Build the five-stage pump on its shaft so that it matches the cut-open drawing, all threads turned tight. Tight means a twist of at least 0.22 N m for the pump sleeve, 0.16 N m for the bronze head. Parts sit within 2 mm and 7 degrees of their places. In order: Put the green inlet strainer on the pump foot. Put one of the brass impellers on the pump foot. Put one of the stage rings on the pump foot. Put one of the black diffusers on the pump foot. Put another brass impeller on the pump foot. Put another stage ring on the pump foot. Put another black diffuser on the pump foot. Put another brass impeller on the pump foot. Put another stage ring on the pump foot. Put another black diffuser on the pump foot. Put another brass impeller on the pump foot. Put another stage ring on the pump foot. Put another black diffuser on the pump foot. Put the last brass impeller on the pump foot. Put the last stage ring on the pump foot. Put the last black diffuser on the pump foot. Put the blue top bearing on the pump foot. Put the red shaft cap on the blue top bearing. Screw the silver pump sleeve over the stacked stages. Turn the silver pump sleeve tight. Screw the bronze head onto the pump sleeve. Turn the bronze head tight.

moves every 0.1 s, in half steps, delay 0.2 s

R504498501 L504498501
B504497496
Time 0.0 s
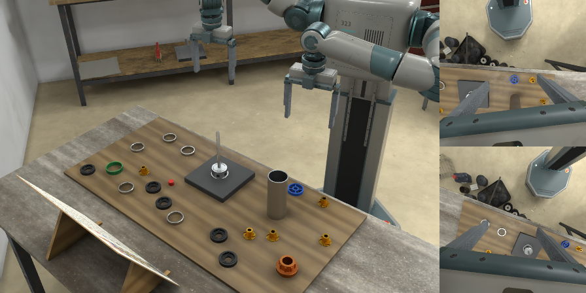C536 R483683614500600500588500452128e477596697 L555692549500600500588500452128e630641514

B512489488
B523479477
R490504500 B533470467
B540464460
B541462458
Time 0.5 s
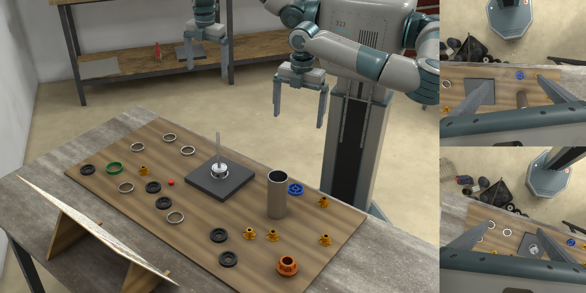C536 R473682618499600500585500447128e472596700 L542691549499600500585501447128e618641512

B539465460
B532471466
B523479475
B512489487
hold
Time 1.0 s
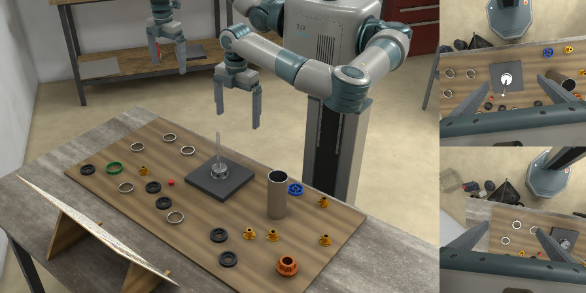C536 R440683633501600500577499436128e453596715 L498692555501600500576499436128e570640507

hold
hold
hold
hold
hold
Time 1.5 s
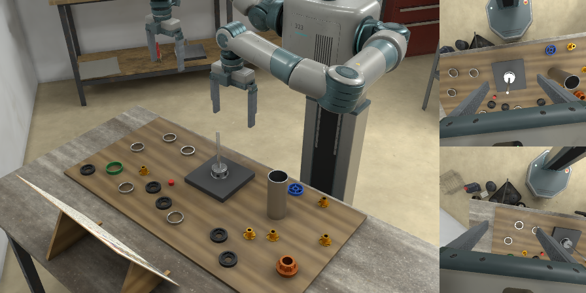C536 R440682634500600500576500435128e451596717 L497691556500600500576500435128e563641506

hold
hold
hold
hold
hold
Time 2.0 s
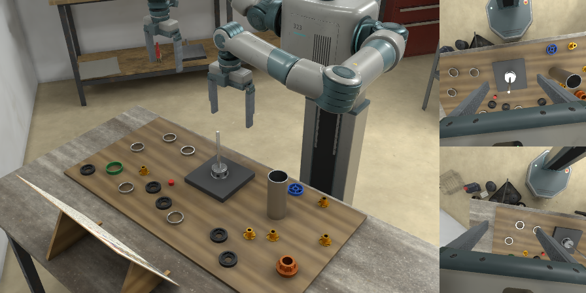C536 R439682635500600500576500435128e450596717 L496692556500600500576500435128e563641506

hold
hold
R502496502500502500500
R499496504498506500500
R495498505496510499500
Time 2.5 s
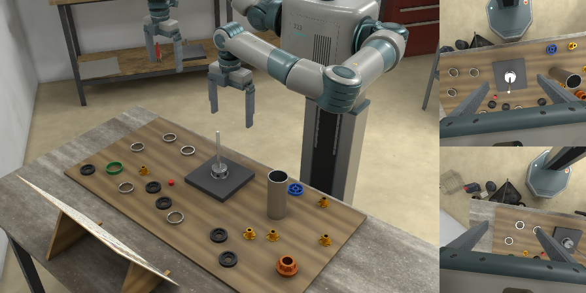C536 R439683635500600500576500435128e450596717 L496692556500600500576500435128e563641507

R488498508496514499500
R484500511494518499500e501512516
R479500515492522497500e505514521
R477502516490526496500e506518527
R473502518490528496500
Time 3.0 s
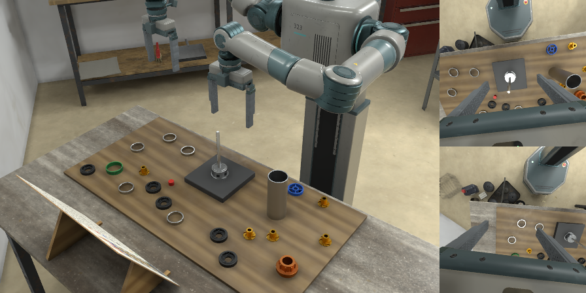C536 R436683636501600497569497428128e450598720 L496692556500600500576500435128e563641507

R470504519489532494500
R466508523489536494500
R464512522487540492500e502540537
R462516524487542492500e504542537
R464520522486544489500e504546537
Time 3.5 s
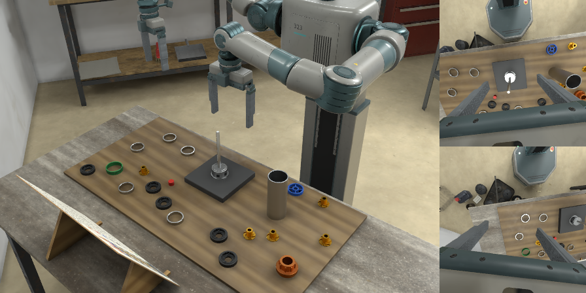C536 R429684640504599488550488414128e452605728 L496692556500600500576500435128e563641506

R464526522486546487500e500558536
R462530520487546484500e497562532
R463536516485548481500e495568530
R463542512485548481500e494574525
R467548505485548479500e490580521
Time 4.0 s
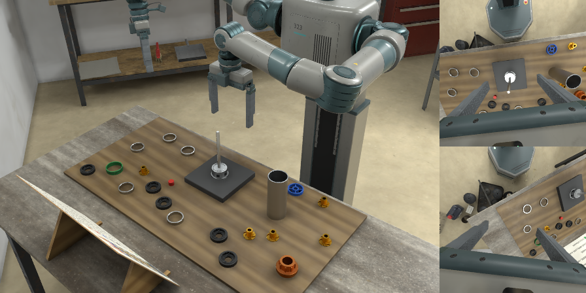C536 R420690645508597475518474405128e453616737 L496692556500600500576500435128e563641506

R468552499488546478500e486584512
R471558491488546476500e483588505
R475562482488544474500e480596499
R478564472489544472500e477598492
R480566462491542470500e473594479
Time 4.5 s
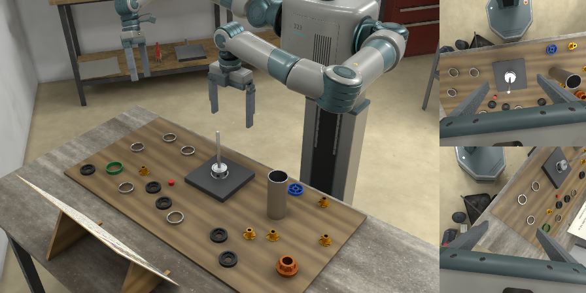C536 R412701645513591461479465409128e451632742 L496692556500600500576500435128e563641506

R482566452493538470500
R485566443495536471500
R489564435497534471500e466580452
R494562428499532471500e465572443
R495556418501530472500e462558435
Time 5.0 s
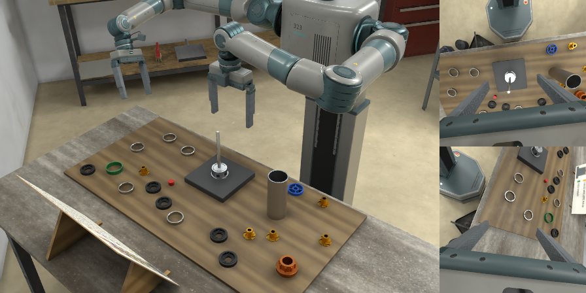C536 R407715635520585451445468422128e446651738 L496692556500600500576500435128e563641506

R498552413502528474500e462554427
R499544409504526476500e462544423
R501540409506524479500e463534419
R501534407507522481500e464524415
R499526409509520483500e464516411
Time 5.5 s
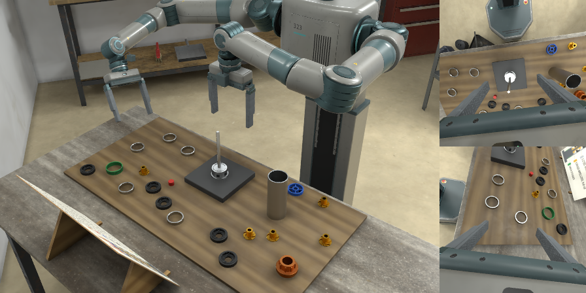C536 R406728617527581447425483436128e438664724 L496692556500600500576500435128e563640506

R499520409511520486500e465508407
R496512412512518490500e469498410
R496506416513518492500e471488410
R493500420513516494500e474482411
R490496425515516496500e477480409
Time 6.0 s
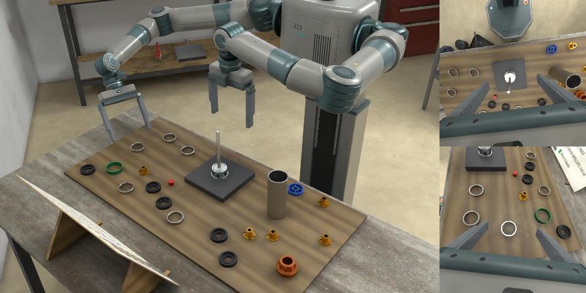C536 R405733598529581449415497447128e431667706 L496692556500600500576500435128e563641506

R488490429514516500500e480472414
R484486437514516502500e483470418
R483482442512516504500e488464429
R480478448511516506500e491462434
R479476454511514506500e493460434
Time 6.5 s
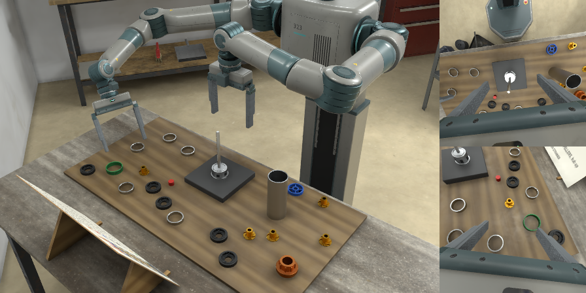C536 R402733582525585455410505458128e426661688 L496692556500600500576500435128e563640506

R479474458511514506500e496460439
R480472464509514508500e495462444
R479472468507512507500e498468451
R482472475507510507500e501470458
R484474477505510507500e501470460
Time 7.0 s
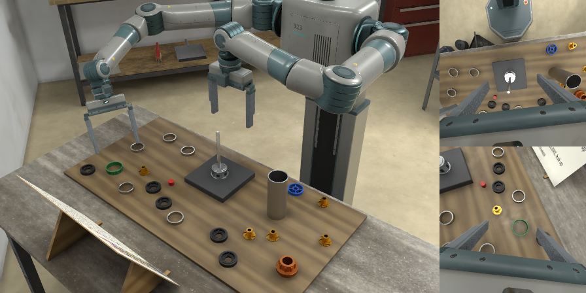C536 R397728573517590459405504468128e425653676 L496692556500600500576500435128e563640506

R485478481505508507500
R488480486503508505500
R491482490503506505500
R495486495
R498490498
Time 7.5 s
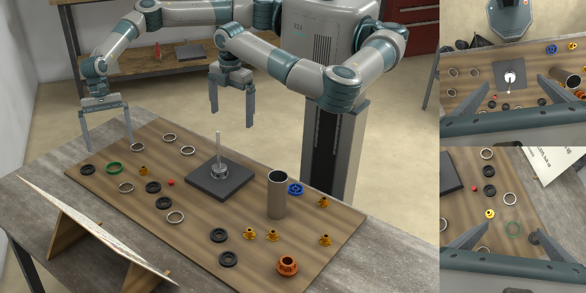C536 R393724568511592461403501474128e425646670 L496692556500600500576500435128e563640506

hold
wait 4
R506496499
hold
R506494499
hold
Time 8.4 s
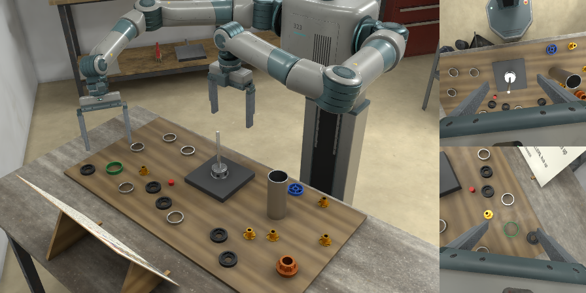C536 R393722568510592462403500475128e425645669 L496692556500600500576500435128e563640506

hold
hold
R504518501500500500480 L520500489502490498492e520486489
R504542501500500500460e501516484 L540500476502478498476e542476477
R504572501502500500460 L568502459507462497500e569484461
R504584499502500502488 L588504446509448495484e591498450
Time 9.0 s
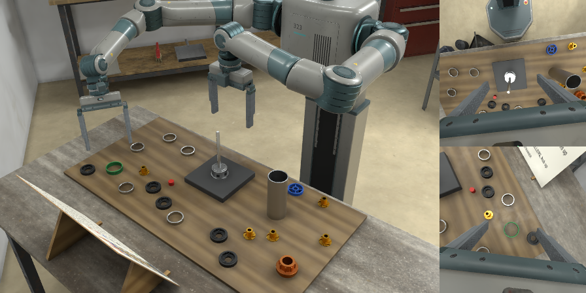C536 R393723568510592462403500475126e425645669 L496692556501600500576500436124e564640506

R504582501 L602508436511438496500
R504566501500502500500 L607510431513434496487
R502536502 L608514427513432496500
R504516503 L604518424513432496489
R504502501 L598526421515430496500
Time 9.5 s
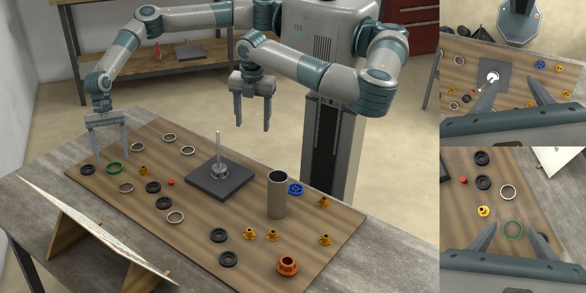C536 R393739567510592463403500475083e425652665 L514693544501600507595501468075e584639496

L593532416514430498492e646534474
L586538413514428500500e649536482
L580544410512428502494e647532492
L574550409512428504500
L567556406511430506500
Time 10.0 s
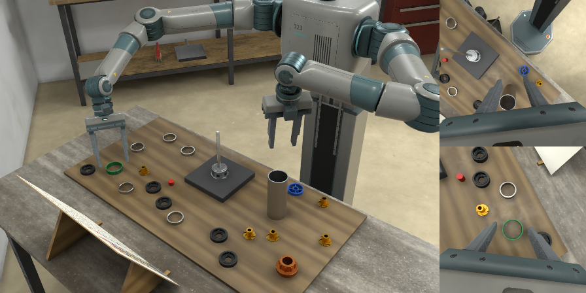C536 R393741568510592462403500476083e425653665 L534699527496598517598500520056e616645488

L559560404511430508500
L553566401511430508500
L547570400509430510500
L543572400507432509497
L539574401506432511497
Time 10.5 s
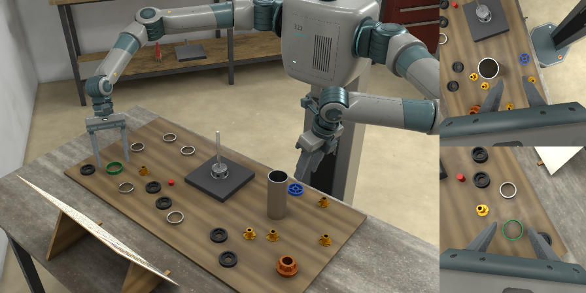C536 R393741567510592462403500476083e425653665 L547712506482596520574500567050e645654490

L537576401504432511500
L534578408502438511500e551522521
L529578422500446510500
L521568447501464508500
L511556471499480504500
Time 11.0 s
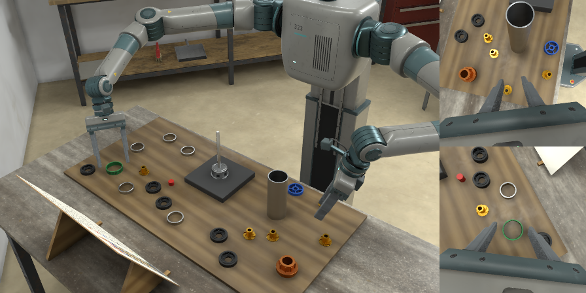C536 R393741567510592463403500476083e425653665 L556728485466593513533499594047e661660496

L506534489
hold
hold
hold
hold
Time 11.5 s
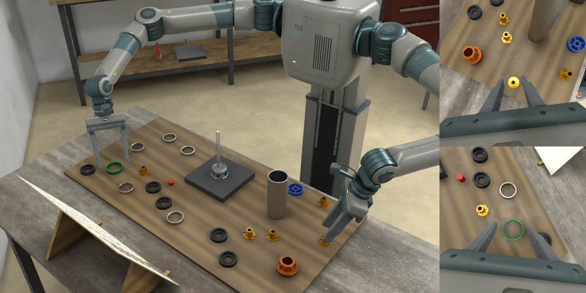C536 R393741567510592463403500476083e425653665 L558739477462592507517500599047e665663497

L500498502
hold
R499498504 L499496504
hold
hold
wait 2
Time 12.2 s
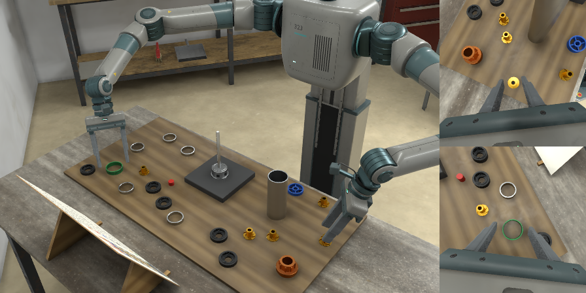C536 R393741568510592463403500476083e425653665 L558739478462592507517500599047e665663497

R500508502
R500518502
R502524502
R502524502
R502516502
hold
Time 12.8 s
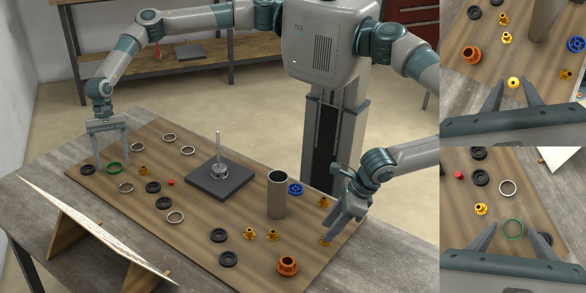C536 R393744568510592463403500476083e425655665 L558739478462592507517500599047e665663497

hold
hold
R500498502500498502465
hold
hold
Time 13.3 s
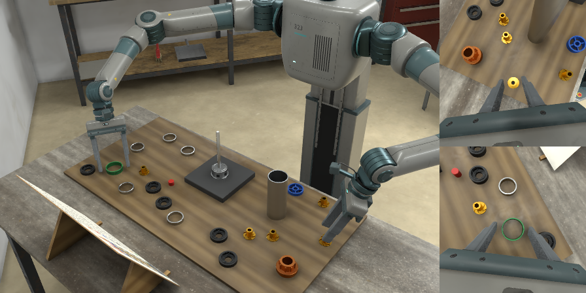C536 R393746568510592463403500476083e425656664 L558739478462592507517500599047e665663497

hold
R504486501
R506468501
R521444497
R546426493
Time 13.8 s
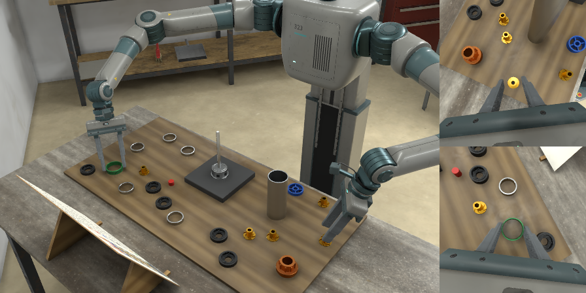C536 R393745568509592463403500475058e425656665 L558739478462592507517500599047e665663497

R573418488
R594418485500500498500
R607422481
R611424480e503448505 L502498502500498500500
R613424480e504448499
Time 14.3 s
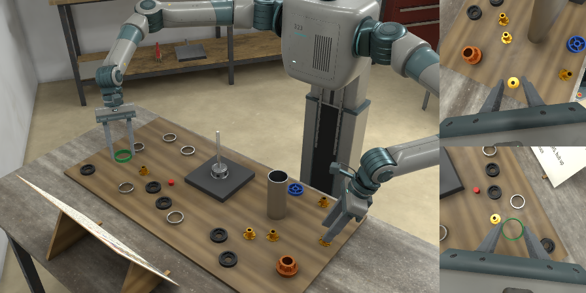C536 R405730565509592462403499476058e425647669 L558739478462592507517500599047e665663497

R613424480e506448491
R612424482e507452485
R613424480e508454479
R613426480e510450477
R615430481
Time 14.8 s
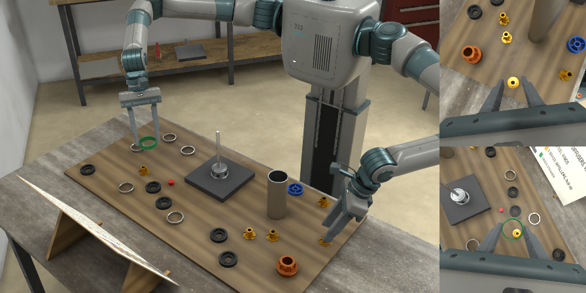C536 R429714561509592462403500476058e426636670 L558739478462592506516500599047e665663497

R617436479
R621442478 L500498502
R625452478
R627460479e520454439
R627470479
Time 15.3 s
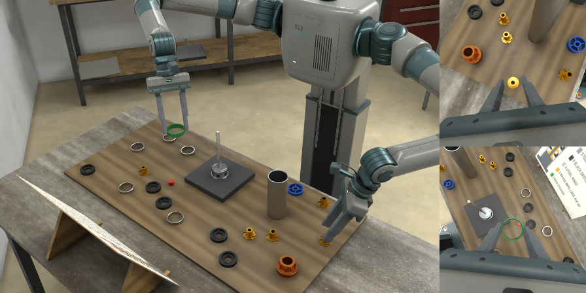C536 R454700555509592463403500476058e428625664 L558739478462592506516500599047e665663497

R623480478
R609490482
R585494488
R556496493498500500500
hold
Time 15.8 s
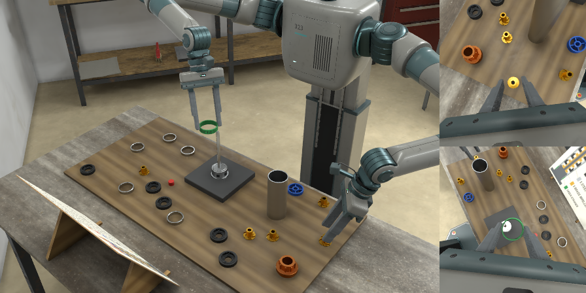C536 R480696550509592463403500476058e433616650 L558739478462592506516500599047e665663497

hold
hold
hold
hold
hold
hold
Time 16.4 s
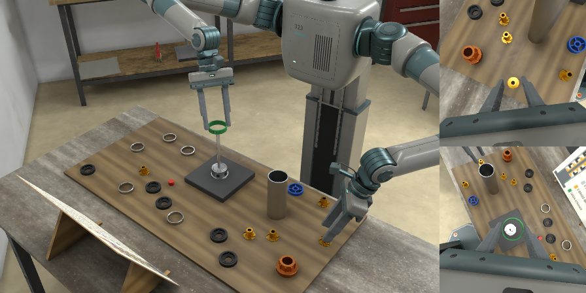C536 R485695550509592462403500476058e435615646 L558739478462592506516500599047e665663497

R499500504
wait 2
R499516506 L500508502
R499538508e495518493 L500518502
R499570508e492534487 L500526502
R499594504e492548476 L500524502500500502500
R501612504 L502518502
R502618502 L501508504500500500462
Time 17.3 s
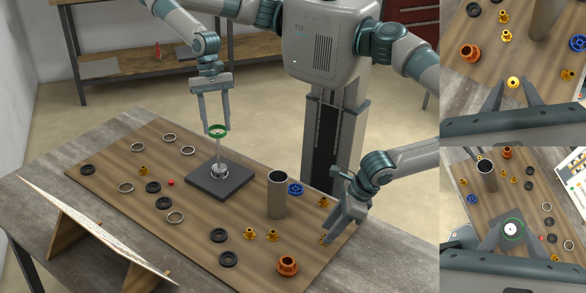C536 R485701550509592462403500476058e434617645 L558742478462592507516500599047e664664497

R501614504
R501602504e494568477
R499580504e497552481
R501558504 L500492502
R499546504 L500474502
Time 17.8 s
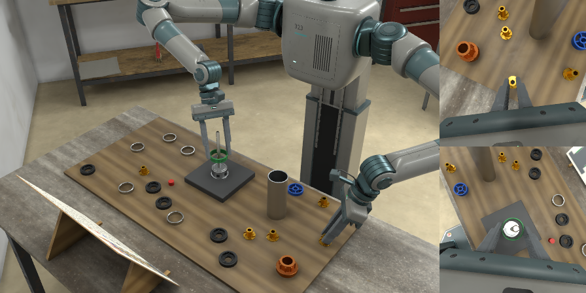C536 R485726550509592462403500476058e432632640 L558745478462592507516500599018e664665497

R499540504 L500454502
R499536504 L500442502
R500530502 L500442502
R499520504 L499458504
hold
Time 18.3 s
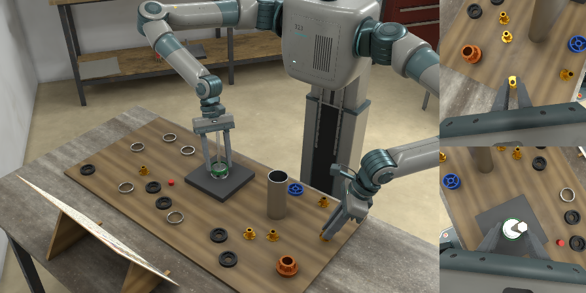C536 R485737550509592462403500475058e431640638 L558739478462592506516500599018e665663497

hold
hold
hold
R499500504500500500520 L490480512
L480462525
L465436541
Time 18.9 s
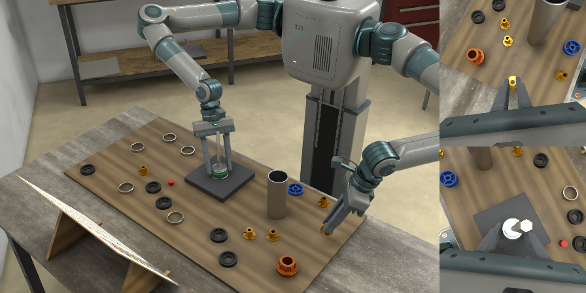C536 R485739550509592462403500475058e431642638 L558734478462592507516499599018e665662497

R501496504 L455416553500498500500e468472485
R498484514 L447402562500496500500
R495470528 L440398567
R487458553e487466551 L435400572500498500500
R477456575 L432404578500498500500
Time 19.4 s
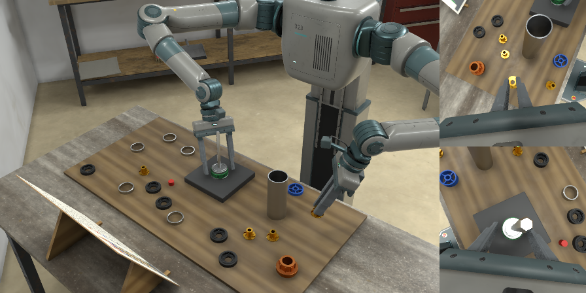C536 R484739551509592462403500475078e431641638 L551721485462592506515500599018e661658495

R462464595 L427414583500496500500
R446476603 L422424588
R431492600e483494627 L417434594500496500500e396466479
R421504594e489500626 L415444595e390466481
R418510592 L412460599e382468488
